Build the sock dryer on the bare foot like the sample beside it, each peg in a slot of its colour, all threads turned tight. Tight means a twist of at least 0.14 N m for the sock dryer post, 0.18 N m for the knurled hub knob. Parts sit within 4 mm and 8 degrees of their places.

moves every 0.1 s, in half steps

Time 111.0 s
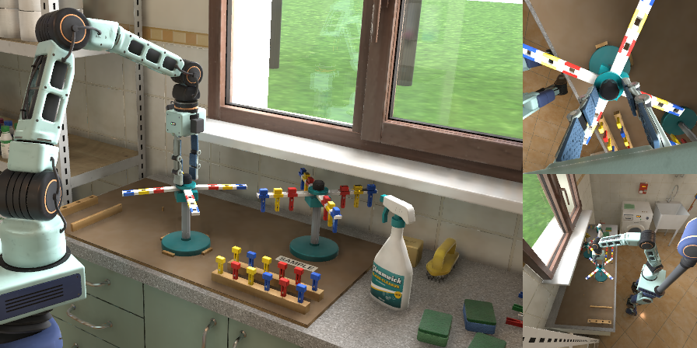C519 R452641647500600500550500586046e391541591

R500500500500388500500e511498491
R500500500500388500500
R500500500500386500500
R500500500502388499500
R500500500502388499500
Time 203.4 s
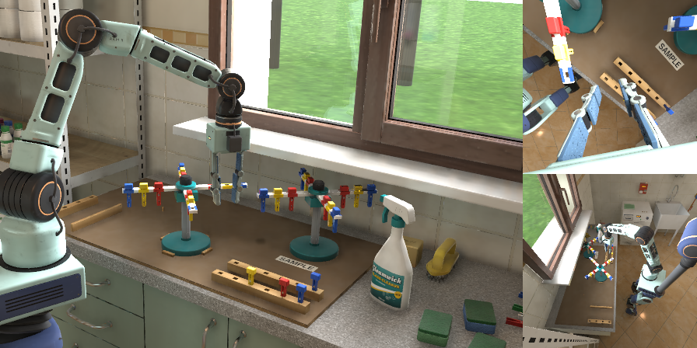C519 R484641607499600500589501545036e401542588

R596524454501472497500
R597526456501472497500
R597528456501472497500
R597532456499470498500
R593536458501470497500
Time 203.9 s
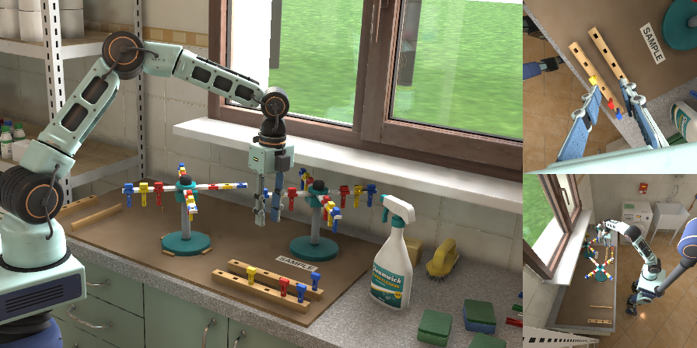C519 R510648595499600500574501567036e424553591

R592538456501472497500
R592540456501474497500
R591544459501476497500
R584552462501478497500
R573558466501480497500
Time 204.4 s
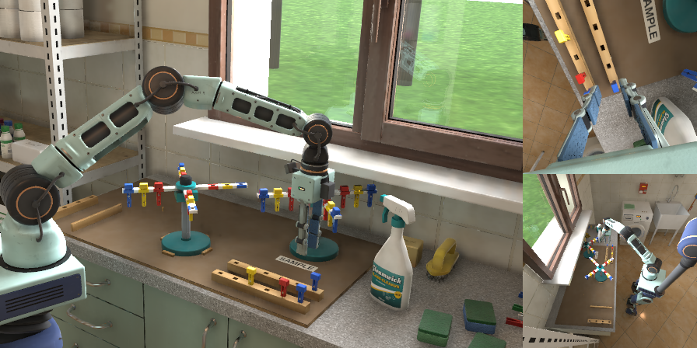C519 R534661583499600500557501582036e447570585

R546556479501486497500
R519546494
R504524503
hold
R500500500499500498500
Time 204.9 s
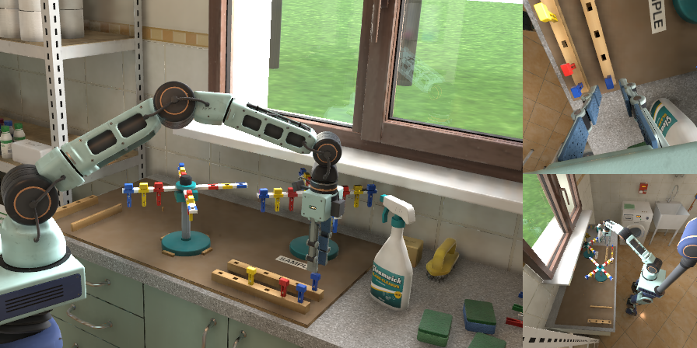C519 R538669581500600500553500585036e453578582

hold
R500502500
R500516500e500508509
R498532501
R499536503
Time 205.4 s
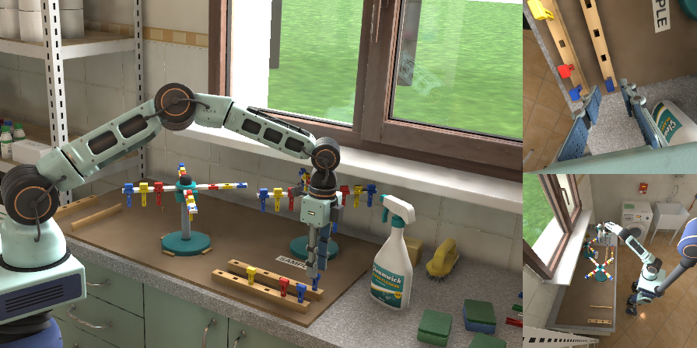C519 R538674581500600500553500585036e453579584

R500528500
R499514498
R500504500
hold
R500500500500500500464
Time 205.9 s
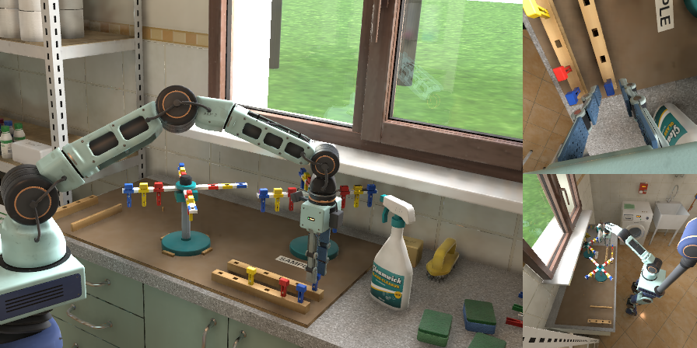C519 R538676581500600500553500585036e454581584

hold
hold
hold
hold
hold
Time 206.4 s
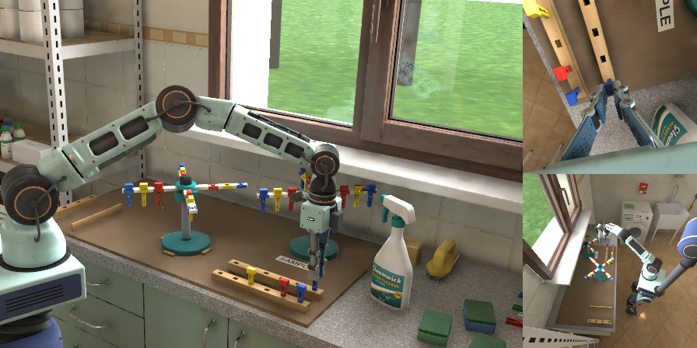C519 R538676581500600500553500585013e454581584

R500496500
R500472500
R497444502
R482422508500508500500
R460412515500516500500
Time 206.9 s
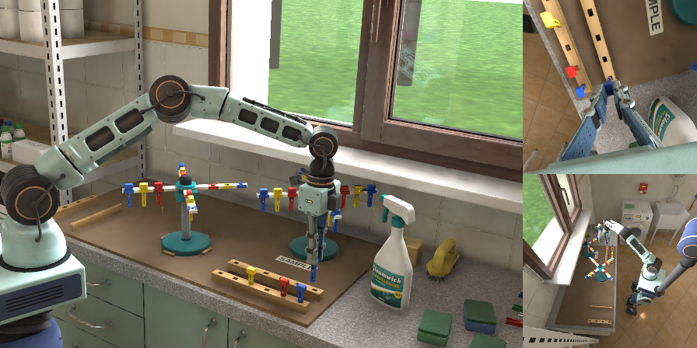C519 R536663582501600500556499583013e451575584

R439416522501522502500
R423426527499524503500
R416438530499526503500
R411444533499528503500
R407450533499528503500e413444516
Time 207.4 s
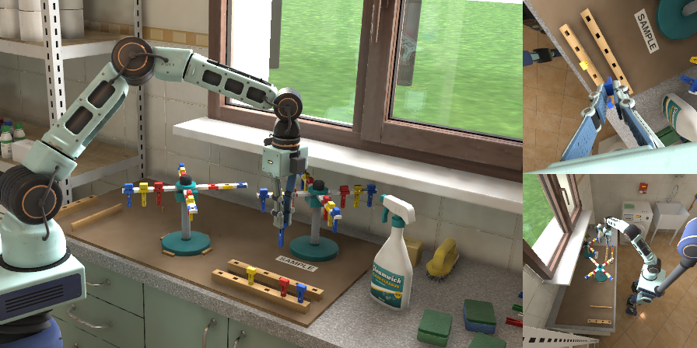C519 R514645590501600501575499567013e430556588

R403454535499528503500
R403458535499528503500
R405460534499530503500
R403462535499530503500
R401464536497528504500
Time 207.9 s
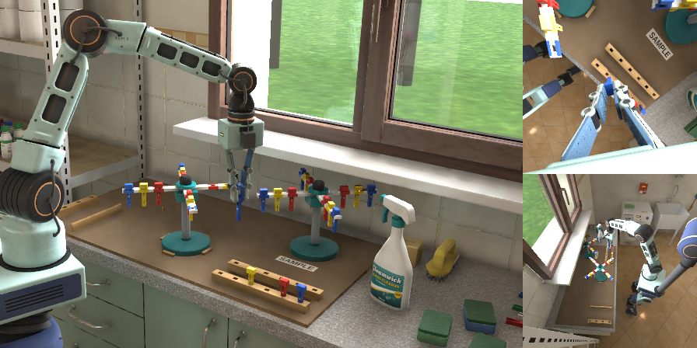C519 R487634600501600501590499544013e405542585

R403468535499526503500
R403472535499524503500
R402476534498522501500
R414484531498518501500
R445502521499512503500
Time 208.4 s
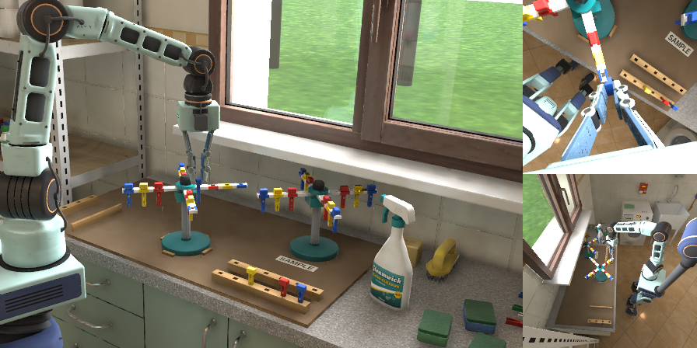C519 R463627609501600500597499525013e389533569

R474516510499506503500
R491514505
hold
R500500500
hold
R500502500
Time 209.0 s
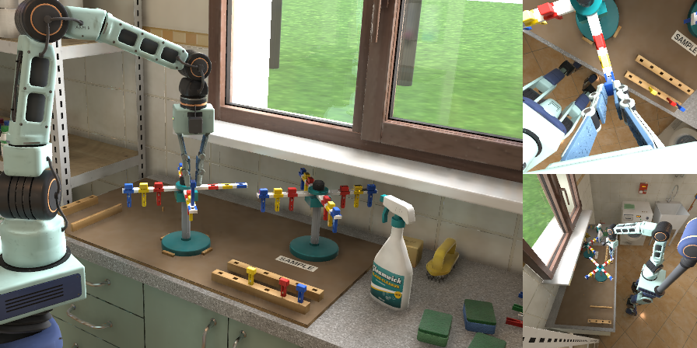C519 R461630610500600500597500524013e388533568

R502508499
R503518496
R501526497
R499530498
R498534501
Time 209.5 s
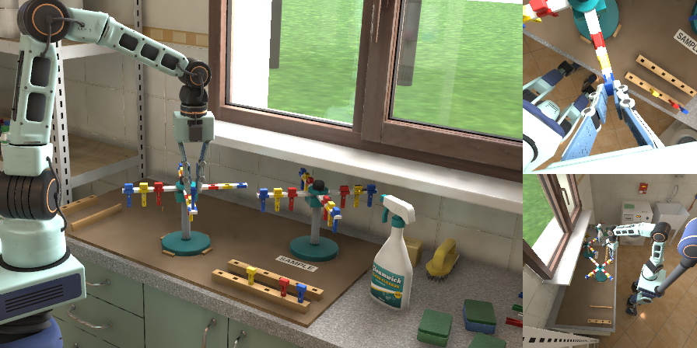C519 R461635609500600500597500524013e389533570

R498540501
R498544501
R499542498e501508527
R499540498
R498534501500500500500
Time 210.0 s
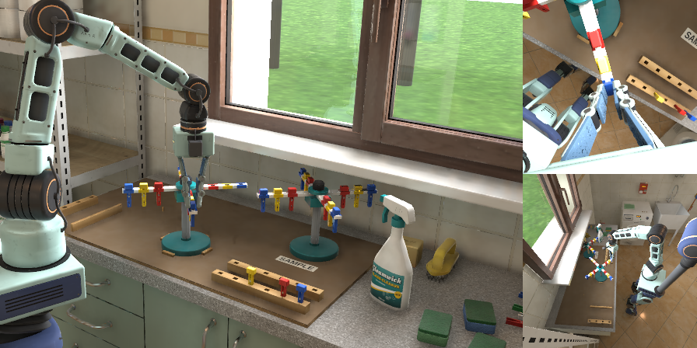C519 R461645609500600500597500524013e389535576

R498522501
hold
hold
R497508499
R497502499498500501517
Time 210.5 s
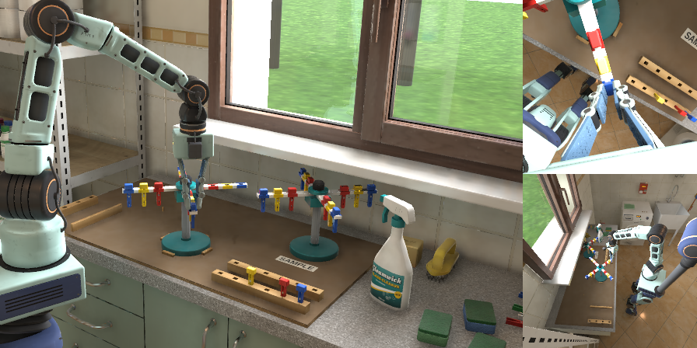C519 R461645609501600501597499524013e389535576

hold
hold
hold
R500496500
R502478499500498500500
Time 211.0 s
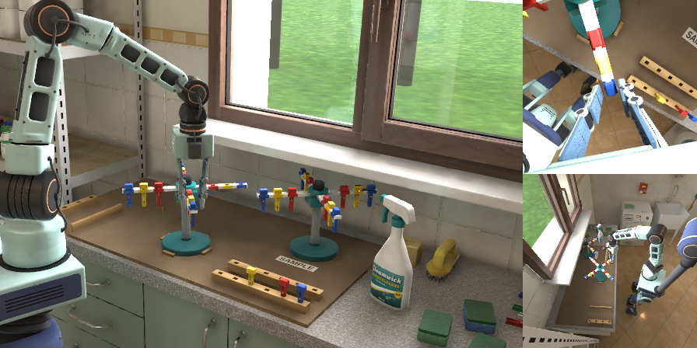C519 R460645609500600500597500524030e389535576

R507462496500496500506
R530464484500490500500
R553478468500484500500
R574498457500478500500
R582512450500474500500
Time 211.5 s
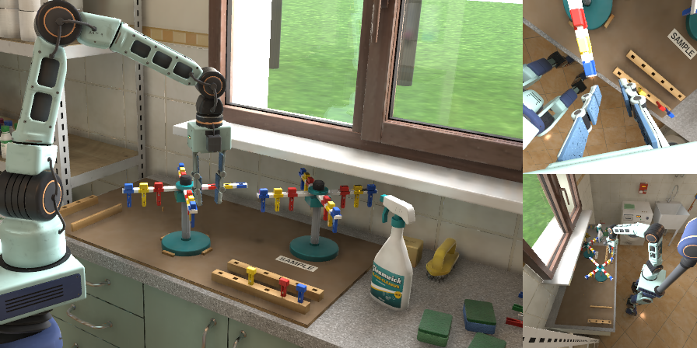C519 R473639601500600500593500537036e393536577

R584522449500470500500
R586528448500468500500
R584532449502468499500
R580534451501468497500
R580536451501466497500
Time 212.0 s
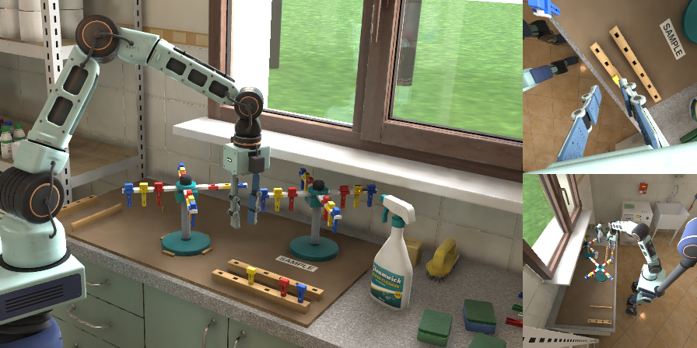C519 R496647587499600500577501563036e412544585

R581540453501466497500
R578546455501470497500
R575550454499470498500
R568556458501472497500
R558562464501478497500
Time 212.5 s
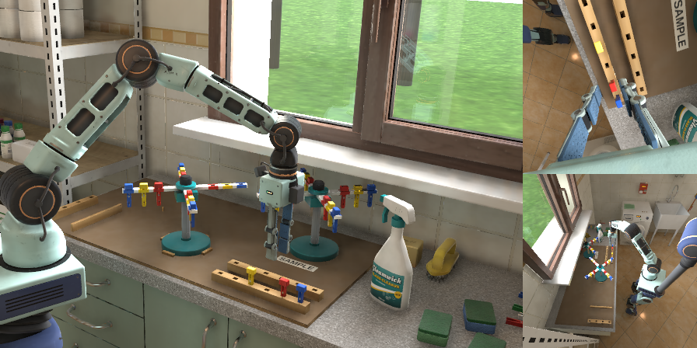C519 R516661575499600500557500582036e434556584

R536556478501486497500
R515544494
R501524502499498498500
hold
hold
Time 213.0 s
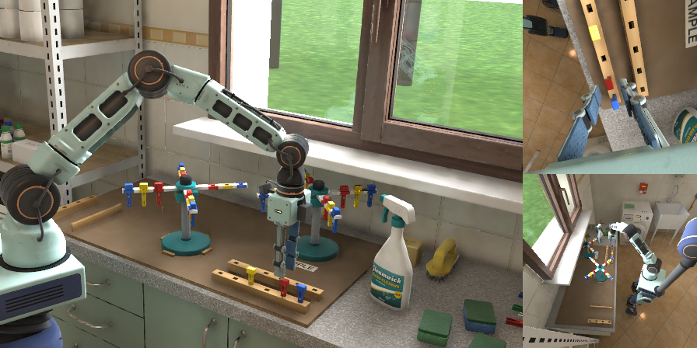C519 R519669573499600500553500585036e440562583

hold
R500500500
R500504500
R502518499
R501532497
R501534497500502500500e509514509
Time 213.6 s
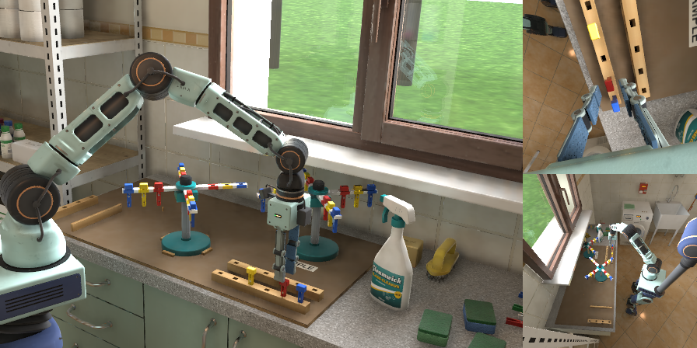C519 R519673573499600500553500585036e441563583

R500528500e508512510
R500516500e503508505
R500506500
hold
R500498500500500500464
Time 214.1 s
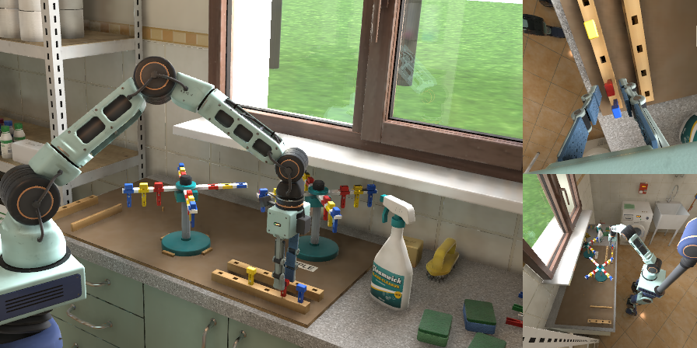C519 R519677573500600500554500584036e442565585

hold
hold
hold
hold
hold
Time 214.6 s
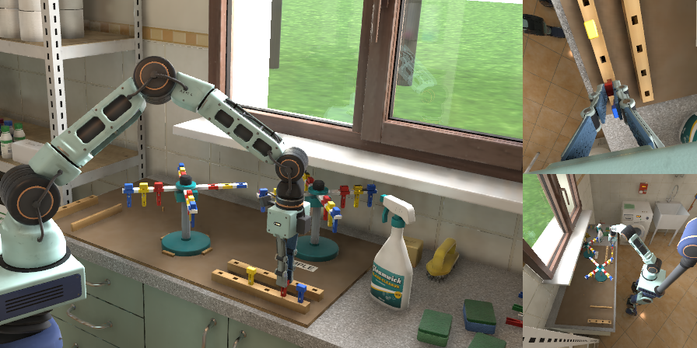C519 R519677573500600500554500584013e442565585

R500496500
R500474500
R499446503500498500500
R489424517500492500500
R478414535500486500500
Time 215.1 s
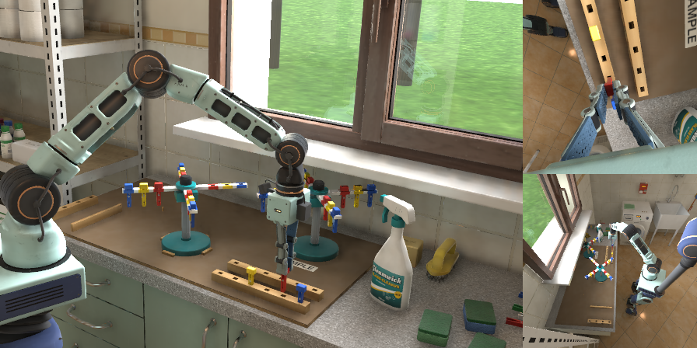C519 R518666574500600500552500586013e438560584

R464420554500480500500
R457432567500478500500
R451442577500476500500
R451450580499476503500
R448452584499474503500
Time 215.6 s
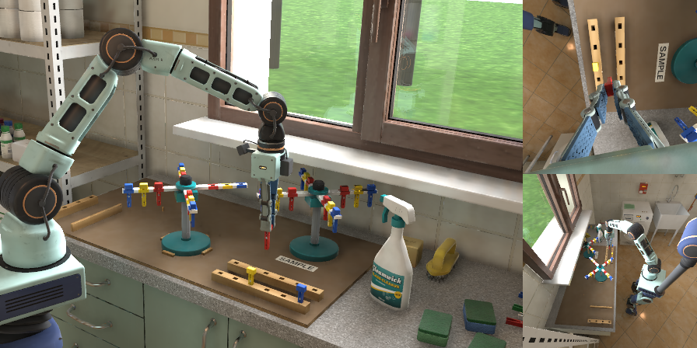C519 R507648592501600500533500594013e423550585

R448456584501474502500
R448460584500474500500
R446462585500472500500
R445466587501474502500e464490513
R445466587501474502500
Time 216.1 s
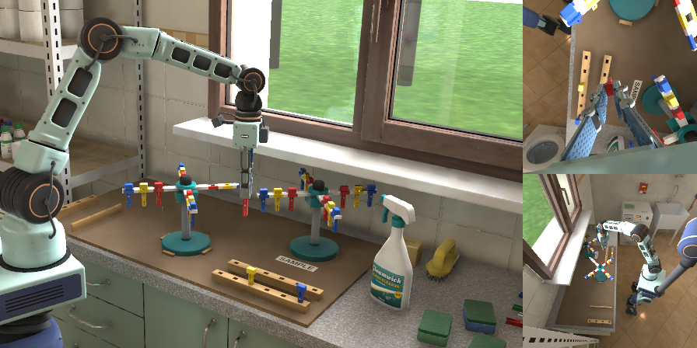C519 R492637616500600500508500600013e411545587

R445468587501474502500
R445470587500474500500
R445474587500476500500
R445476590501478502500
R448482584501480502500
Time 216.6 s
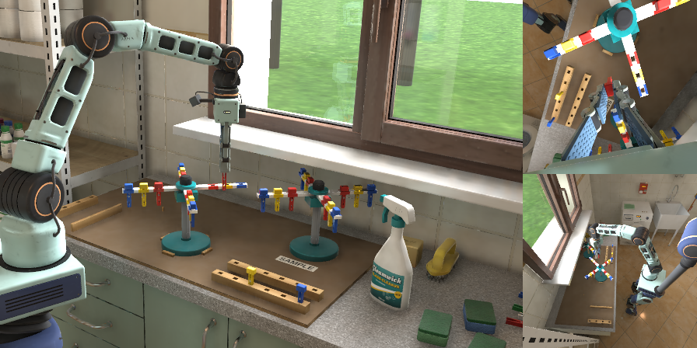C519 R477629640500600500485500599013e405545592

R454490574500484500500
R468504550502490499500
R484518525
R497514506501498502500
R501504502
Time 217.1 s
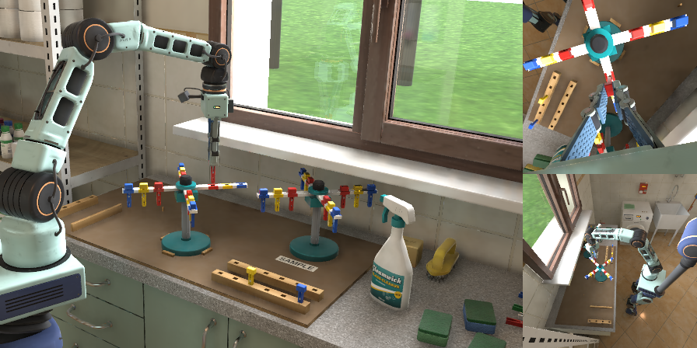C519 R470630652500600500476500597013e403546595

hold
hold
R500512500
R500524500
R500534500
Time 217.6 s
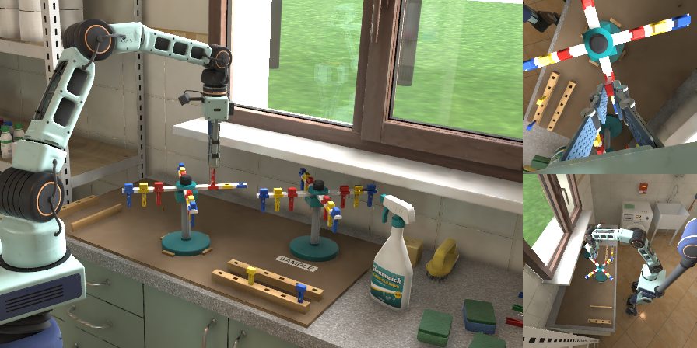C519 R470632652500600500476500597013e404547596

R500540500
R499548498
R500556500
R500554500
R499546498
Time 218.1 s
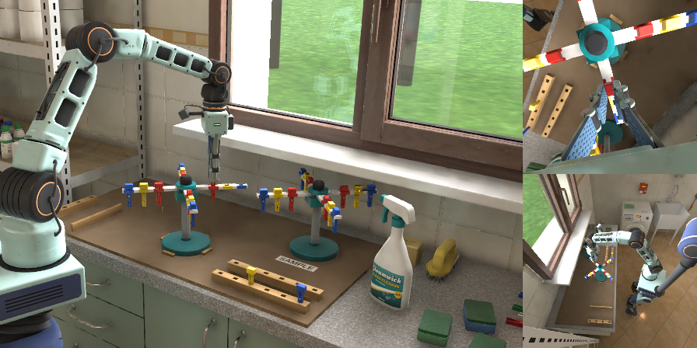C519 R470643652500600500476500597013e405548598

R499532498
hold
hold
R500508500
R500502500500500500517e494502506
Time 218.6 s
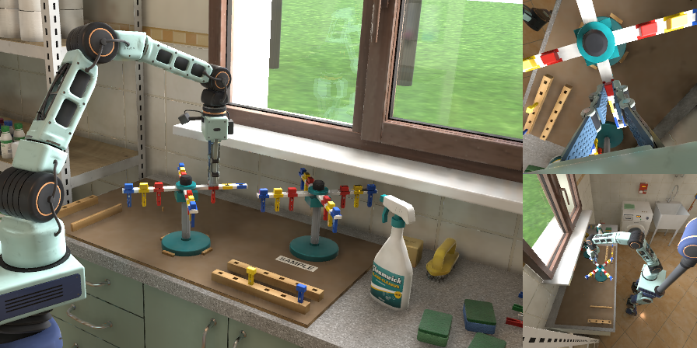C519 R470645652500600500476500597013e405548598

hold
hold
hold
R501496497
R501478497
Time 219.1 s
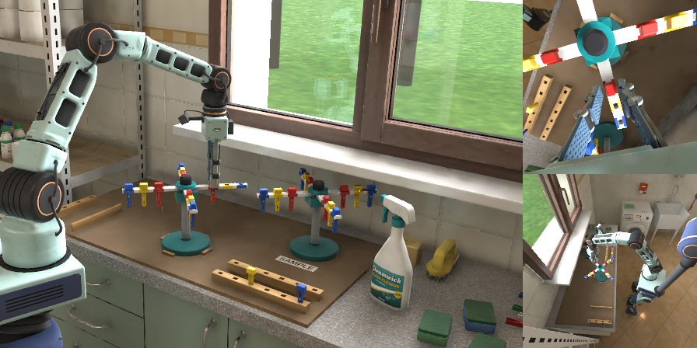C519 R470644651500600500476500597030e404549599

R502460492500504500506
R514464467500510500500
R528480439500518500500
R539498417498524501500
R541512409498528501500
